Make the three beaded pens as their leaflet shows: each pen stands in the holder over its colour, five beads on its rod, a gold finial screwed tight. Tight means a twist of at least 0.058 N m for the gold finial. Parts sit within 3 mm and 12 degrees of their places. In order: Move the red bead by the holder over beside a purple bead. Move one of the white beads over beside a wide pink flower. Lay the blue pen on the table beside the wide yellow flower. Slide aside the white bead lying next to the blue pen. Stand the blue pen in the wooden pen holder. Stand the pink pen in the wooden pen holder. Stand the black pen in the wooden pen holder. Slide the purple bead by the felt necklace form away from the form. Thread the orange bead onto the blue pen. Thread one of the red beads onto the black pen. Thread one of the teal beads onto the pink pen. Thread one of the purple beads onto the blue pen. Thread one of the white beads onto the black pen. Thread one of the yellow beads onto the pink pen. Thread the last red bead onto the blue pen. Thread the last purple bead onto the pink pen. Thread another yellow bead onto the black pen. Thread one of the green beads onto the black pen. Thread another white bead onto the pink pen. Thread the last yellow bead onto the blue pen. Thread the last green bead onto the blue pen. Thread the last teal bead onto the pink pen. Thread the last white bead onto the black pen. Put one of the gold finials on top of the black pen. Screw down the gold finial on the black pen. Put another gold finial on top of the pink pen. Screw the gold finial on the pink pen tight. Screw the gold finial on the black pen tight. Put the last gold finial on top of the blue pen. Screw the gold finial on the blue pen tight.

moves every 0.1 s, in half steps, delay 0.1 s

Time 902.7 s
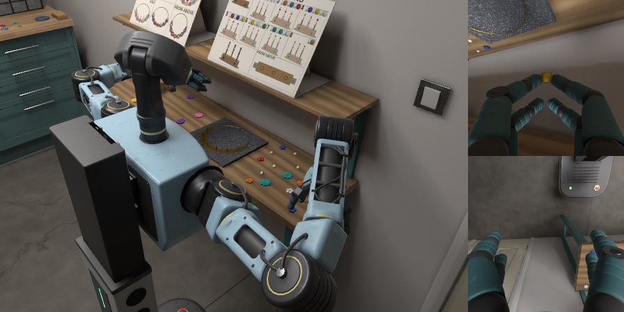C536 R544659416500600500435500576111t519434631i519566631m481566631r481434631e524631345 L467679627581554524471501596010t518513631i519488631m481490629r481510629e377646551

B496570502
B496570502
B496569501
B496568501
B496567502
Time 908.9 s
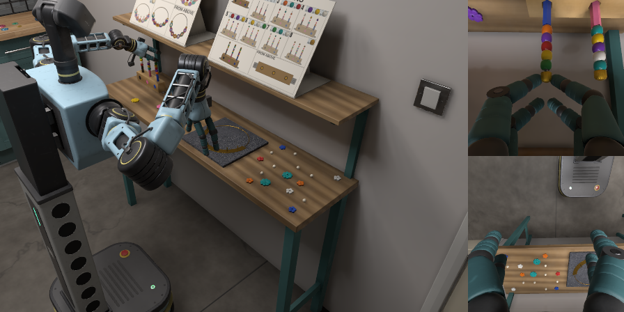C536 R472659492500600500434500575111t519434631i519566631m481566631r481434631e450631424 L406683709563554556434500575010t518513631i519488631m481490630r481510630e310647633

L498500500500514500500
L498500500500528500500
L496500500500538500500
L498498500500544500500
L498498500500546500500
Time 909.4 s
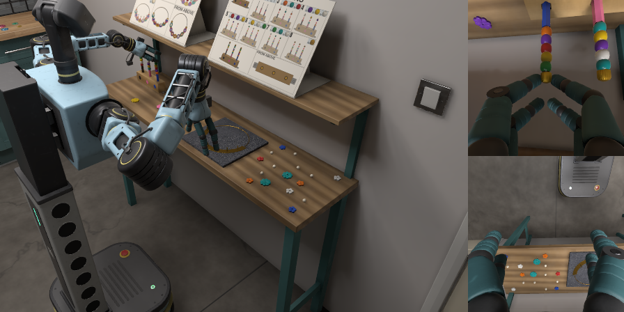C536 R472659492500600500434500575111t519434631i519566631m481566631r481434631e450631424 L406683709571555543448500586010t518513631i519487631m481490630r481510630e311647633

L500498500500546498500
L500498500502546498500t500497499i500507498m500502499r500498499
L500498498502544498500t500496498i500508497
L500496498502532498500t500495498i500509497m500504499r500496499
Lt500496499i500507498m500502499r500498499
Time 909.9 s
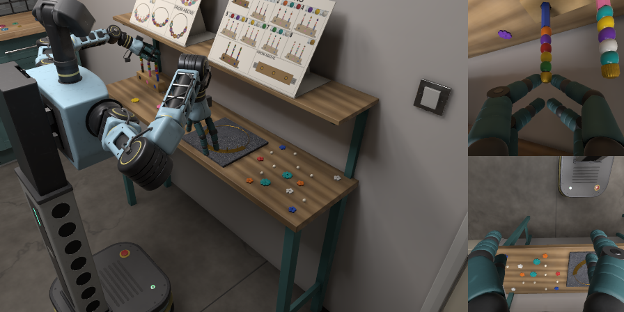C536 R472659492500600500434500575111t519434631i519566631m481566631r481434631e450631424 L406683709581555521475500597009t518513630i519488631m481491629r481509629e315649635

Lt500499500i500502499m500499500r500501500
L498498498500502500500t500501501i500499500m500497501r500503501
Lt500504500i500497500m500495501r500505501
L498498498t500506500i500495500m500493501r500507501
Lt500507500i500492500m500491501r500509501
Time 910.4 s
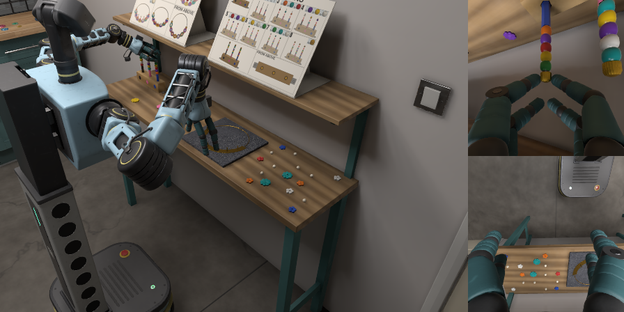C536 R472659492500600500434500575111t519434631i519566631m481566631r481434631e450631424 L406683709582554517480500598016t518516631i519485632m481488630r481512630e318649636

Li500494499m500492501r500508501
Lr500506501
Lm500497501
hold
Lm500498500
Lm500499500r500501500
hold
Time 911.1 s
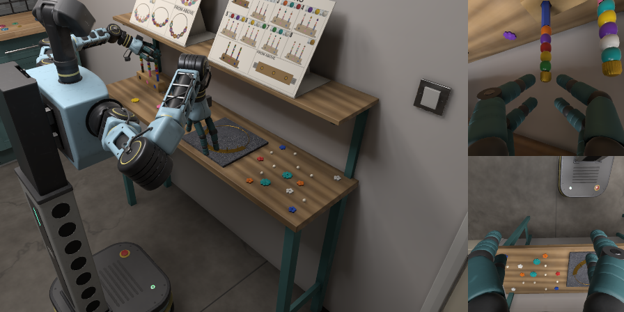C536 R472659492500600500434500575111t519434631i519566631m481566631r481434631e450631424 L406683709582554517479500598026t518521631i519479631m481479631r481521631e318649636

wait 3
Le502514498
Le504524500
hold
Le504530498
hold
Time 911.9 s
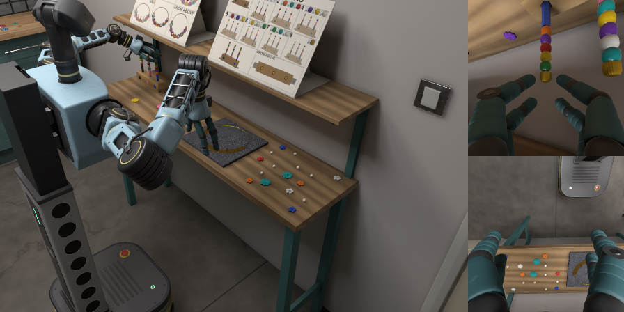C536 R472659492500600500434500575111t519434631i519566631m481566631r481434631e450631424 L406683709582555517480500598026t518521631i519479631m481479631r481521631e318652636

Le504526498
hold
hold
hold
hold
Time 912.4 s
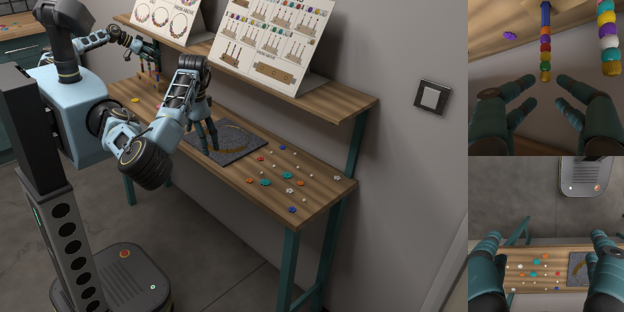C536 R472659492500600500434500575111t519434631i519566631m481566631r481434631e450631424 L406683709582554517479500598026t518521631i519479631m481479631r481521631e318656636

hold
L494502497503468492500
L490508495505438486500
L489508489506422484500
L496500483505426486500
L504494482505434490500i500501500
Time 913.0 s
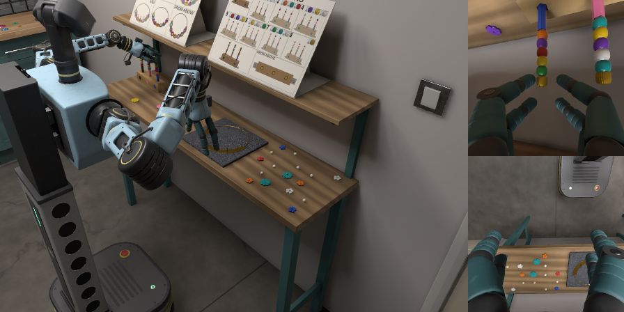C536 R472659492500600500434500575111t519434631i519566631m481566631r481434631e450631424 L404684709574550544449499586027t518521631i519479631m481479631r481521631e308652632

L509494489503432494500
L509494495502418496500
L506490501504402496500
L501488506506390497500
L501488506506398497500t500495500i500504500m500505500r500496500
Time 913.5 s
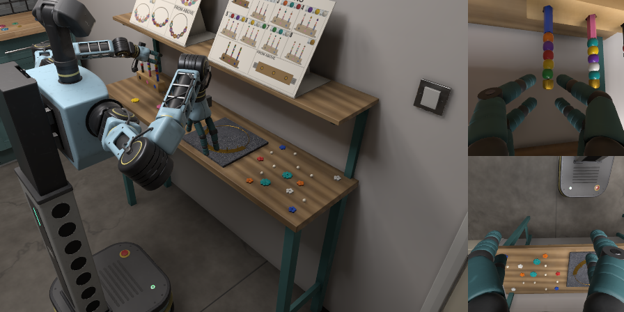C536 R472659492500600500434500575111t519434631i519566631m481566631r481434631e451631424 L405685708541549577412500547026t518521631i519480631m481479631r481521631e316657635

L500492502504430498500
Lt500495500i500504500m500505500r500496500
Lt500495500i500504500m500505500r500496500
L494498497500494500500t500495500i500504500m500505500r500496500
Lt500495500i500504500m500505500r500496500
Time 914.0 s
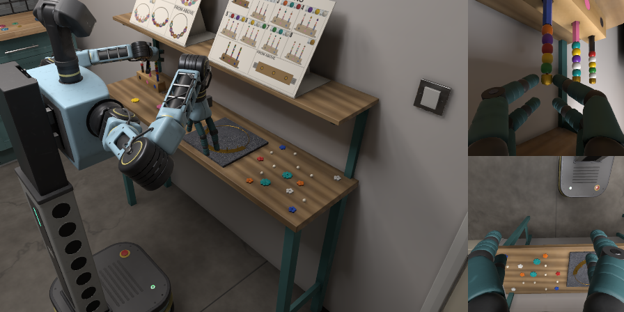C536 R472659492500600500434500575111t519434631i519566631m481566631r481434631e450631424 L405683709511547588401500512015t518515631i519484631m481485631r481516631e326662637

Lt500499500i500499500m500504500r500496500
Lt500498499i500501500m500501500r500499500
Lt500495498i500506498m500505498r500496498
L498500498t500492497i500512496m500509496r500492496
L498500498500512500500t500491496i500515494m500511494r500489495
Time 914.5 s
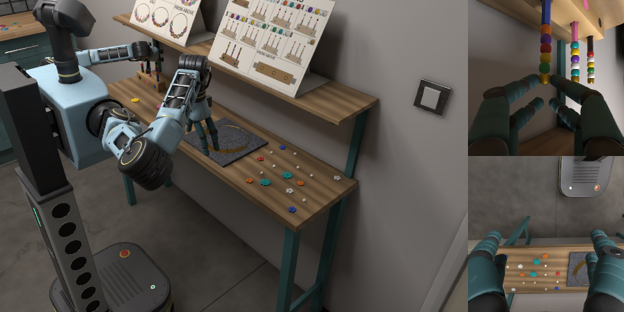C536 R472659492500600500434500575111t519434631i519566631m481566631r481434631e450631424 L405683709510547588401500511011t518512631i519485631m481490631r481512631e327662637

L496500498500540500500t500492497m500508496
L496500498500566500500m500507497
L494500497498586502500
L494500497498592500500
L494500499498586500500
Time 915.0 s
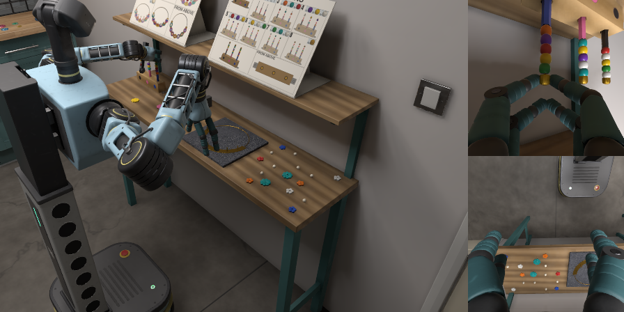C536 R472659492499600500434499575111t519434631i519566631m481566631r481434631e450631424 L405684709534547581408500539009t518510631i519486631m481495628r481507628e316657635

L496500500500578498500
L496496504500570496500
L493494505502566496500
L491492505502564496500
L495492506502570496500
